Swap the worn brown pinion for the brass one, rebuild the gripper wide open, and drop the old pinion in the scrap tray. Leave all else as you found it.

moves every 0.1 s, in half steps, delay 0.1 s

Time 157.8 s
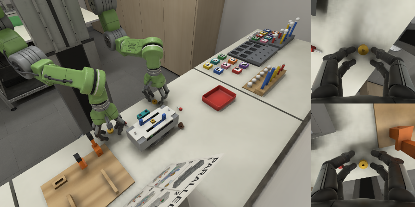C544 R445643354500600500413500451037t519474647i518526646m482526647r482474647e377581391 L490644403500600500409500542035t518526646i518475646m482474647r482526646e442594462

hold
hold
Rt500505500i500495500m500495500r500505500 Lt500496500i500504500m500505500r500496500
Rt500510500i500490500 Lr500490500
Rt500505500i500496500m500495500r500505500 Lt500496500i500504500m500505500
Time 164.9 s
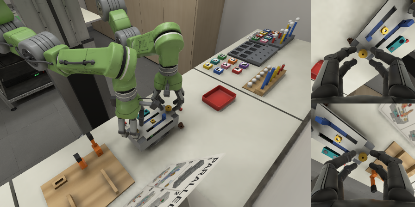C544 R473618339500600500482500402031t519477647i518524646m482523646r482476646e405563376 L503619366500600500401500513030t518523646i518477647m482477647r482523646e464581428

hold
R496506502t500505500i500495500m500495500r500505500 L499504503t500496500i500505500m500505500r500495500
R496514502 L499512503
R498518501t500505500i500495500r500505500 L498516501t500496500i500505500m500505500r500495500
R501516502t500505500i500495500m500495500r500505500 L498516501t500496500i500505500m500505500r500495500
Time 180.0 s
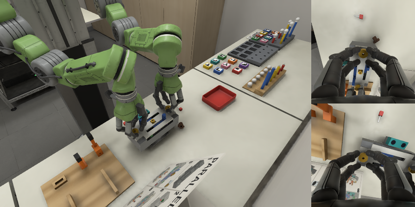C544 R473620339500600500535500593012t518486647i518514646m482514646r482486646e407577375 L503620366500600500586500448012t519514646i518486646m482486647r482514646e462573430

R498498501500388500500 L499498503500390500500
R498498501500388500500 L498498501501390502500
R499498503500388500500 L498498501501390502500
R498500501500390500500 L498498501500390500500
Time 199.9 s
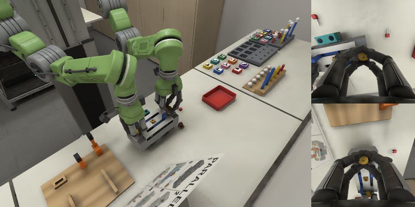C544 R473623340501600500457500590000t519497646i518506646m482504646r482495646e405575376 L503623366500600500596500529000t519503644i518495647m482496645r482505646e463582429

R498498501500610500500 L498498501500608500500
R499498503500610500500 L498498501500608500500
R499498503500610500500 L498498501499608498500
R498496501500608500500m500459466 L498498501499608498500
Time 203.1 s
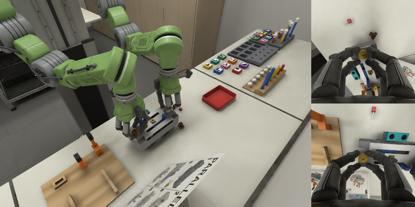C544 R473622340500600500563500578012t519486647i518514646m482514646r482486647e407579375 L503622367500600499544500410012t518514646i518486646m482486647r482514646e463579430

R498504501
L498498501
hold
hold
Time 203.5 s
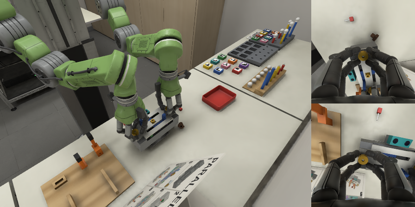C544 R473623340500600500559500580012t519486647i518514646m482514646r482486647e406579375 L503623367500600499548500412012t518514646i518486646m482486647r482514646e463580430

hold
Rt500506500i500496500m500496500r500505500 Lt500495500i500504500m500505500r500495500
hold
Rt500506500i500496500m500495500r500505500 Lt500495500i500504500m500505500r500495500
Rt500506500i500495500m500495500r500505500 Lt500495500i500504500m500505500r500495500
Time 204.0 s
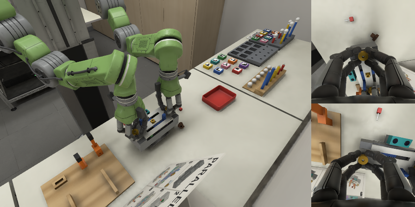C544 R473623339500600500560500580004t519491647i518511646m482511646r482490647e406579375 L503623366500600499548500412004t518510647i518489646m482490647r482510647e463580430

Rm500495500r500505500 Lt500495500i500504500m500505500r500495500
Ri500495500m500495500r500505500 Lt500501500i500504500
Rt500508496i500491496m500491496r500510495 Lt500498499i500501500m500503499r500498499
Rt499518490i500476487m500476487r500525486 Lt500485493i500518491m500520489r500481490
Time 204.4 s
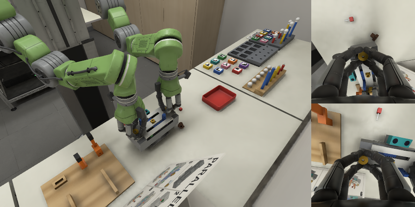C544 R473623340500600500560500580000t519495647i518508647m482507647r482494647e406579375 L503623367500600499548500412000t519508647i518492647m482493648r482507647e463580430

Rt499525484i500465477m500466477r500535476 Lt500474486i500532479m500534477r500466478
Rt499523486i500467479m500470480r500530480 Lr500467478
R499498503500520500500i500468479 L498498501500520500500
R499498503500558500500 L498498501500558500500i500531480
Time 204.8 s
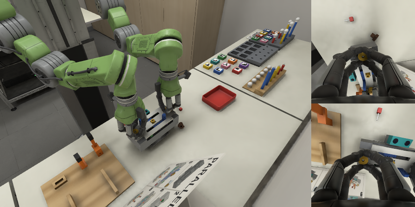C544 R473623339500600500563500577000t519496646i518506646m482504646r482497645e406579375 L503623366500600500544500410000t519503646i518493646m482495646r482505646e463579430

R498498501500586500500 L498498501500588500500
R498498501500596500500 L498498501499598498500
R498498501500598500500t500525484i500467477m500467477r500531478 L498498501499598498500t499478485i500533477m500534476r500466476
R496498502499598498500t500521487i500471481m500469479r500530480 L498498501499598498500t499481488i500530481m500530480r500469480
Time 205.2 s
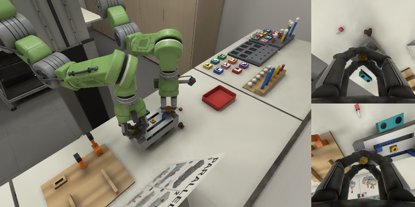C544 R473623340500600500597500524000t519497646i518504645m482504646r482498645e407581375 L503623366500600500480500402000t519501645i518494646m482497645r482504646e462577430

R498498501499598498500t499523485i500469479m500468478r500530479 L499498503500598500500
R498498501500598500500 L499498503500598500500t499480487i500532479m500532478r500467477
R498498501502598499500t499526482i500465474m500463473r500533474 L499498503500600500500t499481488i500532479m500530480r500468478
R496498502500598500500t499525484i500467477m500464474r500533476 L498498501499600498500t499480487i500533478m500531479r500466477
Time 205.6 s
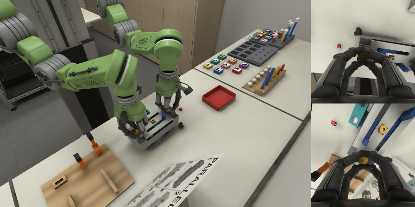C544 R473623339500600500590500457000t519497646i518504645m482505646r482500644e407582375 L503623367500600500422500437000t519501645i518494646m482498645r482505646e462574431

R498498501500576500500t499523486i500471481m500468479r500528481 L498500501500578500500t499477484i500537473m500535474r500463472
R497500503500540500500t500524485i500469479m500466477r500528480 L498498501500540500500t499479486i500536474m500533476r500463473
Rt500527482i500467476m500462472r500532476 Lt499479486i500537473m500533475r500462472
Rt499529480i500465473m500459468r500534473 Lt499477484i500541468m500536471r500458467
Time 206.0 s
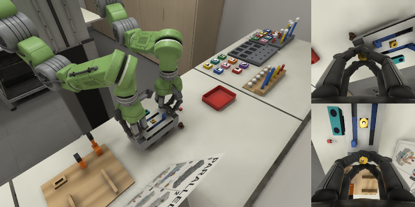C544 R473623339500600500570500428000t519496646i518503644m482507647r482500644e407583375 L503623367500600500405500468000t519499643i518493647m482499644r482506647e462573431

Rt499530478i500463471m500457466r500535471 Lt499475482i500543465m500538468r500456464
R499490503t499527482i500467476m500461471r500531476e508508494 Lt499479485i500539470m500534473r500460469e501510497
R499472503t499509492i500487491m500480487r500512491 Lt499496495i500521486m500514489r500479486
R496454500500494500500t499489499i500511501m500505497r500487501 Lt499516502i500496497m500488500r500505497
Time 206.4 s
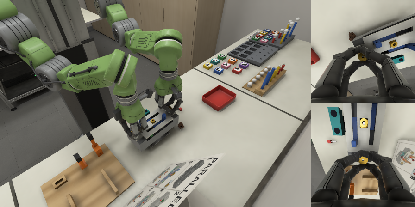C544 R473621339500600500570500428000t519495646i518502643m482508647r482499644e408584374 L503623367500600500405500468000t519500643i518491647m482499644r482508647e462575431

R487444495500484500500t499482500i500521503m500515499r500478503 L498498501t499523504i500486500m500478503r500515499
R478456490500472500500t500485501r500480504 Li500485501
R475474487500464500500 Lm500486503
R472490486501462502500 Lm500495500
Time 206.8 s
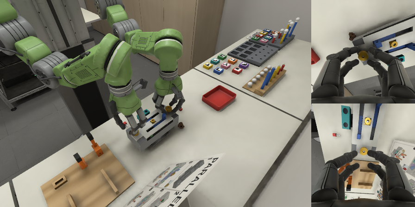C544 R469612338501600499581499441027t518478647i518521646m482522646r482479647e407578374 L503623367500600500405500468027t518522647i518479646m482479647r482521646e462574431

R472496484501462502500 Lm500498500
R472496484500460500500
R472496486500460500500
R472498486498460501500 L499488503
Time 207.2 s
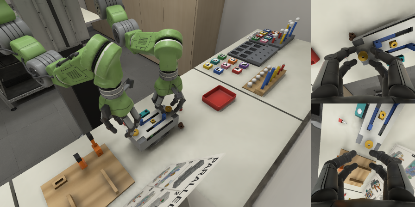C544 R464612334501600500594499466030t519477647i518523646m482523646r482478647e403577373 L503623366500600500405500468030t518523647i518477647m482477647r482523646e462574431

R472498486500460500500 L498472501
R472498486500462500500 L487454495500496500500
R472496484500462500500 L466444482500488500500
R472498486498460501500 L440450466500478500500
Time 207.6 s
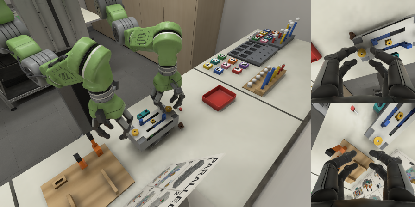C544 R459612331501600500600499494030t519477647i518523646m482523646r482478647e399576373 L500615365500600500406500465030t518523647i518477647m482477647r482523646e462571430

R472496484498460501500 L418470454500470500500
R470498484501462502500 L405488449500466500500
R469498483501462502500 L402494447500468500500
R468498481500462500500 L405496453500472500500
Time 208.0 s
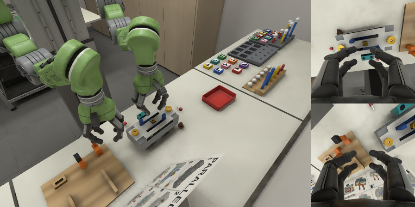C544 R453611327500600500598500522030t519477647i518523646m482523646r482478647e396575373 L482611355501600500416500445030t518523647i518477647m482477647r482523646e457570424

R466496480498460501500 L404498457498476501500
R457496475500460500500 L404502466497482499500
R446496464500462500500 L402504472497490499500
R433500452500468500500 L404508477496494500500
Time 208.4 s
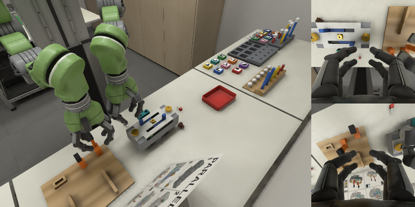C544 R444611322501600500588499548030t519477647i518523646m482523646r482478647e392573373 L463612347502600499424501435030t518523647i518477647m482477647r482523646e450572420

R421500440498476501500 L405510479495498498500
R413500432498484501500 L406512483
R410500429499488503500 L409510484495500498500
R413500430499490503500 L418510486
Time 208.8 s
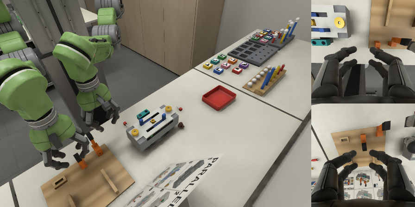C544 R429611310501600500581499559030t519477647i518523646m482523646r482478647e387572371 L446614343503600497425501434030t518523647i518477647m482477647r482523646e445573419

R419500434498490501500 L430506488497500499500
R427500444498492501500 L447504492497502499500
R440498454498492501500 L465502495
R456496468 L480502500498500501500
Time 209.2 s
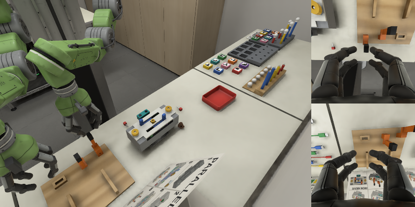C544 R411612296501600500576499565030t519477647i518523646m482523646r482478647e382570364 L432616340505600495425501434030t518523647i518477647m482477647r482523646e438575417

R473498481498496501500
R485498491
Re497454503 Le502480506
R498498501
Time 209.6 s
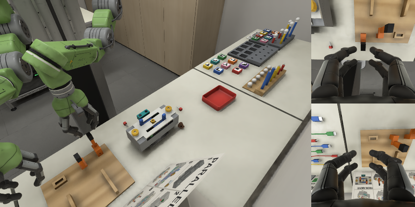C544 R407612292501600500575500566030t519477647i518523646m482523646r482478647e381570363 L431616340505600495425500434030t518523647i518477647m482477647r482523646e438573417

hold
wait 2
R502498504
R502498506 L503500503
Re499454507
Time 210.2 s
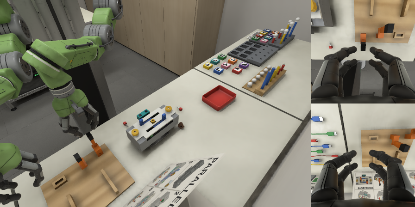C544 R407612292500600500575500566030t519477647i518523646m482523646r482478647e381570363 L431616340505600495425500434030t518523647i518477647m482477647r482523646e438572418

hold
Re498454505
Re498454505
R501498502
hold
L502500504
L501510502
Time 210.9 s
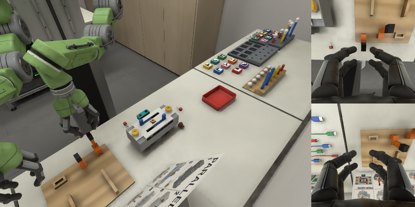C544 R408612293500600500575500566030t519477647i518523646m482523646r482478647e382570363 L431616340505600495425500434030t518523647i518477647m482477647r482523646e438572418

L501524502
L500536500497500499500
L502544499
L502544499
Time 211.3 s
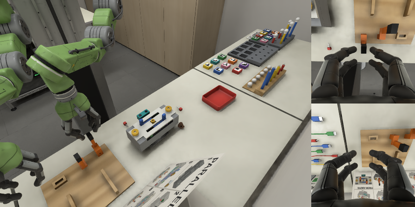C544 R408612293500600500575500566030t519477647i518523646m482523646r482478647e382570363 L431622340505600494425500434030t518523647i518477647m482477647r482523646e438575418

L502536499
L503524501
L502516504
hold
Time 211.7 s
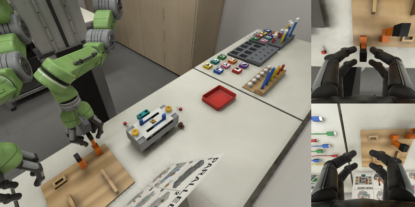C544 R408612293500600500575500566030t519477647i518523646m482523646r482478647e382570363 L432629339505600494425500434030t518523647i518477647m482477647r482523646e438577419

hold
hold
Lt500494500i500505500m500505500r500495500
hold
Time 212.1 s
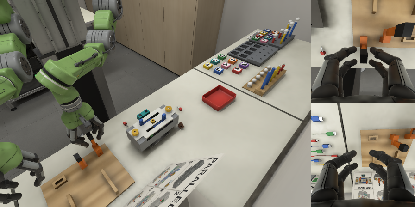C544 R408612293500600500575500566030t519477647i518523646m482523646r482478647e382570363 L432629339505600494425500434027t518521647i518478647m482478647r482522646e438577419

Lt500494500i500505500m500505500r500495500
Lt500494500i500505500m500505500r500495500
Lt500494500i500505500m500505500r500495500
Lt500494500i500505500m500505500r500495500
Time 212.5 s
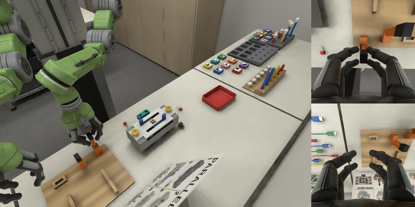C544 R408612293500600500575500566030t519477647i518523646m482523646r482478647e382570363 L432629339505600494425500434012t518513647i518484647m482484647r482515647e438578419

Lt500494500i500505500m500505500r500495500
Lt500494500i500505500m500505500r500495500
L501500502t500500499i500500499m500505500r500495500
Li500500499m500505500r500495500
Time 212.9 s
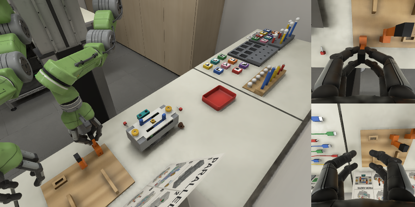C544 R408612293500600500575500566030t519477647i518523646m482523646r482478647e382570363 L432629339505600494425500434007t518509648i518486647m482490647r482510647e438577419

Lt500500499m500505500r500495500
Lt500494498i500507498m500506498r500495498
Lt500485494i500519492m500516491r500484491
Lt500479489i500530484m500526483r500474483
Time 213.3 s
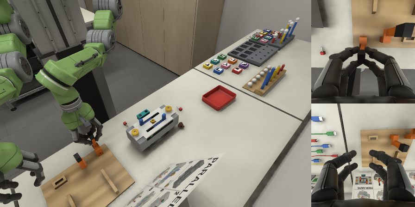C544 R408612293500600500575500566030t519477647i518523646m482523646r482478647e382570363 L432629339505600494425500434005t518508646i518487646m482494646r482506646e438578419

L499490503t500478488i500532482m500528481r500472482
L498478505i500532482
L498464505
L498456505
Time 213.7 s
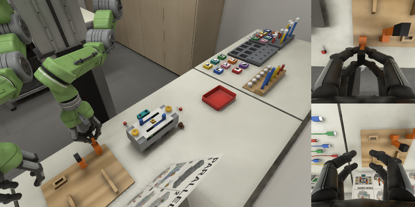C544 R408612293500600500575500566030t519477647i518523646m482523646r482478647e382570363 L431626340505600494425500434003t518507646i518488646m482495645r482505645e438577419

L509450507501500502500
L531442513503500503500
L558434519505500502500
L575428525506500504500
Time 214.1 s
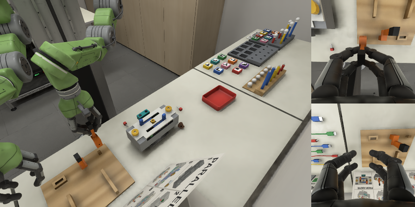C544 R407612293500600500575500566030t519477647i518523646m482523646r482478647e382570363 L437614342504600495425499434003t518507646i518488646m482495645r482505645e441572419

L588430529507500506500
L593434531506500504500
R506498510501500502500 L599450535505500502500
R520502522 L605468539505500502500
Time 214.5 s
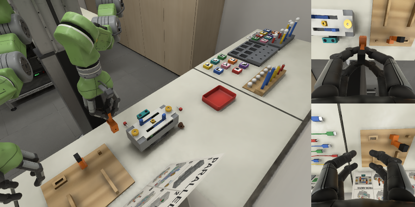C544 R408612293500600500575500566030t519477647i518523646m482523646r482478647e382570363 L456601347500600498425499434003t518507646i518488646m482495645r482505645e448564421

R539504536501500502500 L609484543
R558508552503500503500 L610494545
R568508560504500505500 L608498546
R572510563504500505500 L602496547
